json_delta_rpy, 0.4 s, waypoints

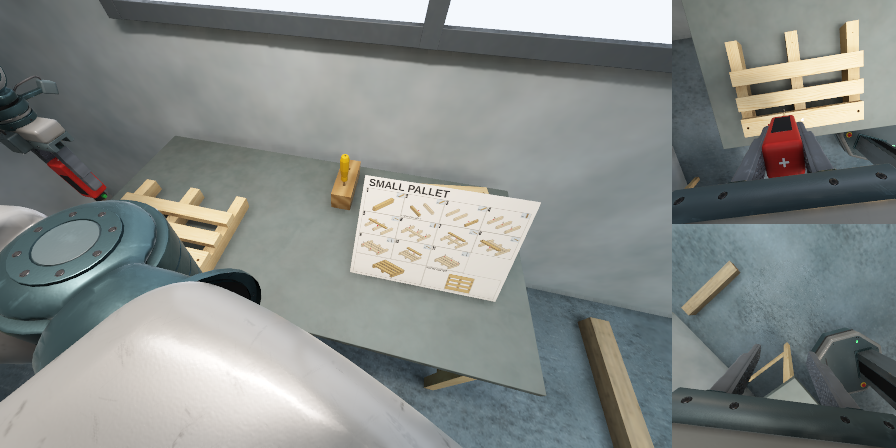R 423 -542 279, 0 0 -100, -91 40 0, 76. L 103 817 275, 0 -1 -100, 39 -92 1, 42. Base. Head 37 54. Camera 109 45 733, 47 36 -81, 61 -80 0

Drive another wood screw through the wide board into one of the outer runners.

{"right": {"position": {"x": -0.2, "y": -0.1, "z": 0.1}}, "left": {"position": {"x": -84.1, "y": 81.8, "z": 1.1}, "rotation": {"roll": 0.6, "pitch": 0.3, "yaw": 0.0}, "grip": 0.25}, "base": {"forward": -0.1, "left": -0.1, "turn_left": 0.0}}
